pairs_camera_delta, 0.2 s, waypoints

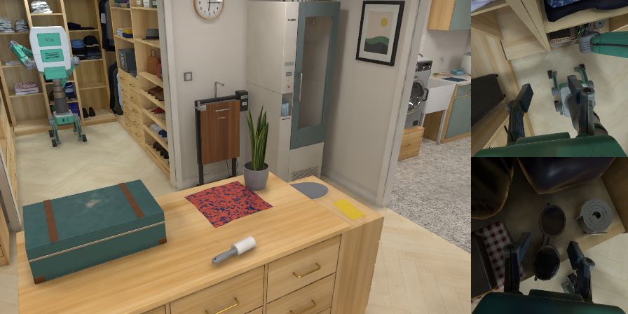R -2620 -882 5617, 4 57 82, 100 3 -7, 66. L -2745 -1196 5184, -10 82 56, 87 -20 46, 62. Base. Camera 1465, 0 -92 -40

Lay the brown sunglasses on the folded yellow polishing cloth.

R: position x=+1 y=+6 z=+9 rotation rx=+0.1 ry=-0.4 rz=+0.1 | L: position x=+1 y=+0 z=+1 rotation rx=-0.2 ry=+0.6 rz=+0.3 | base forward=+0 left=+0 turn_left=+0.0
